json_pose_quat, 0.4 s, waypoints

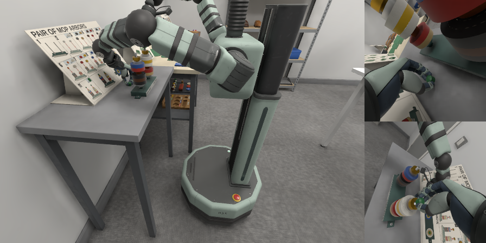R 439 -51 1008, 0 0 -100, 57 82 0, 11, tips 12 26 104, 19 50 105, 5 51 105, -8 36 47. L 527 -8 835, 0 0 -100, 34 94 0, 12, tips 12 -26 104, 20 -51 106, 5 -50 104, -8 -34 53. Base. Camera 174 743 1150, 9 -81 -57, -99 -11 0
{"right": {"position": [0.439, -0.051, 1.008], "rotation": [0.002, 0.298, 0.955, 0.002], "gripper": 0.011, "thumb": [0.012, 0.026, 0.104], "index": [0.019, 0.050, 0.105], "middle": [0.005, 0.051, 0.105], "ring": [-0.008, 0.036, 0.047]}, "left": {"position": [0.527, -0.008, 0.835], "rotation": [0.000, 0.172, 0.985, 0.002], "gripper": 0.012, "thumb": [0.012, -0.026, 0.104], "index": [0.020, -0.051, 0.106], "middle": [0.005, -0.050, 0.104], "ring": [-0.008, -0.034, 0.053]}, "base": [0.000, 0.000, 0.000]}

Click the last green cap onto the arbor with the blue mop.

{"right": {"position": [0.439, -0.052, 1.008], "rotation": [0.002, 0.298, 0.955, 0.001], "gripper": 0.000, "thumb": [0.014, 0.036, 0.102], "index": [0.019, 0.045, 0.103], "middle": [0.005, 0.047, 0.103]}, "left": {"position": [0.527, -0.008, 0.836], "gripper": 0.000, "thumb": [0.013, -0.031, 0.103], "index": [0.019, -0.047, 0.105], "middle": [0.005, -0.049, 0.104], "ring": [-0.008, -0.034, 0.050]}}
